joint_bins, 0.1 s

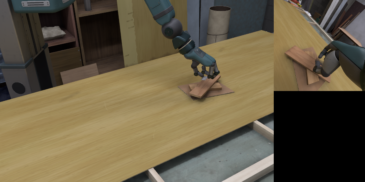R joints 18 74 75 -11 14, 716 -194 88, 14 11 -98, 87 -49 7, 7, tips 18 30 107, 18 59 109, 6 45 63. Torso joints 829. Camera 564 -1150 602, -11 85 -51, 99 10 -4

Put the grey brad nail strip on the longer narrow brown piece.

127 130 125 130 128 0 128 128 128 128 130 129 128 128 128 128
